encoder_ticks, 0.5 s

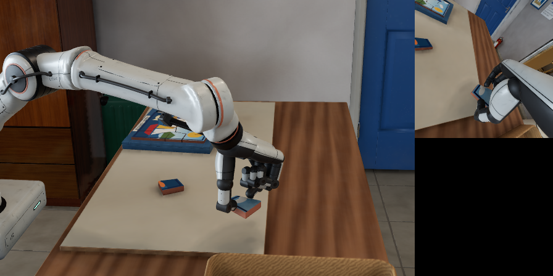R joints 23 47 49 9 95 -116, 767 -154 95, 0 0 -100, 53 85 -1, 27, tips 23 32 156, 24 96 156, 9 64 90, -14 60 80, -31 59 72. Torso joints 385. Base. Camera 857 -1289 697, -13 92 -37, 99 13 -3
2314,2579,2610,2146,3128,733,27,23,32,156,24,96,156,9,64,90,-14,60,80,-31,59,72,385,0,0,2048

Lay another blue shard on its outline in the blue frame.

2314,2578,2611,2146,3128,734,12,24,47,150,26,81,151,9,64,90,-14,61,79,-30,59,73,385,0,50,2048
